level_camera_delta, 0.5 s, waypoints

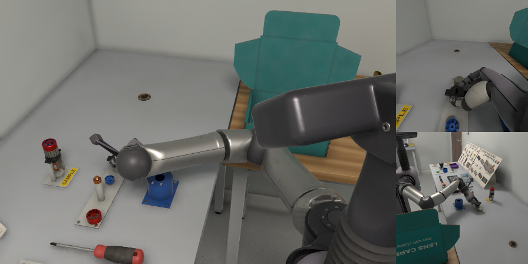R -196 614 712, -62 70 35, 49 0 87, 16, tips 13 20 104, 13 60 105, 5 37 56, -9 34 51. Base. Camera 658, 0 60 80, 100 -1 0

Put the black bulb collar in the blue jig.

R500493500500500500485t501510498i501490497m500501496r500501497 B500500500
